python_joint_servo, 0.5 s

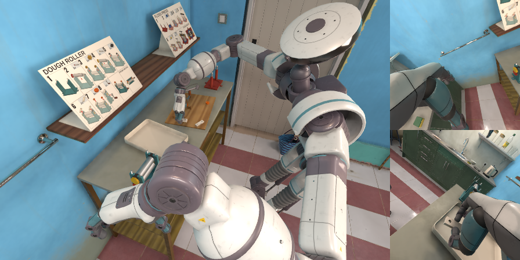R joints 106 68 -99 109 112 -48 -51, 612 -255 941, 1 3 -100, 20 98 3, 7, tips 24 38 133, 27 75 135, 9 55 79. L joints 75 67 -10 99 69 -100 13, 656 565 1297, 0 0 -100, -100 0 0, 119, tips 21 14 152, 30 -130 154, 6 -130 154. Torso joints 488. Base. Camera 516 785 1796, 1 -75 -67, -100 -1 0
right.servo_j([1.844, 1.188, -1.730, 1.909, 1.961, -0.830, -0.882])
right.gripper.move(0.007)
right.move_thumb(0.024, 0.038, 0.133)
right.move_index(0.027, 0.075, 0.135)
right.move_middle(0.009, 0.055, 0.079)
left.servo_j([1.312, 1.171, -0.182, 1.733, 1.205, -1.744, 0.223])
left.gripper.move(0.119)
left.move_thumb(0.021, 0.014, 0.152)
left.move_index(0.030, -0.130, 0.154)
left.move_middle(0.006, -0.130, 0.154)
torso.move(0.488)
base.move(0.000, 0.000, 0.000)

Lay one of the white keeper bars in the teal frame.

right.servo_j([1.905, 0.960, -1.739, 1.851, 1.841, -0.770, -0.585])
right.gripper.move(0.000)
right.move_thumb(0.025, 0.046, 0.130)
right.move_index(0.028, 0.067, 0.132)
left.servo_j([1.305, 1.172, -0.180, 1.733, 1.207, -1.741, 0.223])
